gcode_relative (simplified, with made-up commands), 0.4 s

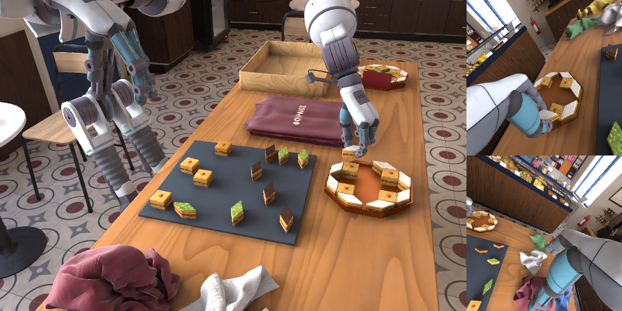R 573 -390 407, 0 0 -100, 100 0 0, 119, tips 21 -14 152, 30 130 154, 6 130 155. L 817 145 77, 1 1 -100, -90 44 0, 12, tips 21 -34 153, 23 -79 155, 9 -54 82. Base. Camera 1122 -764 652, -53 65 -54, 79 61 -5

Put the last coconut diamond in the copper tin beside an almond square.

T2 G91 G1 X5.6 Y8.4 Z-3.1 A0.1 B-0.1 C-2.5 S0.0
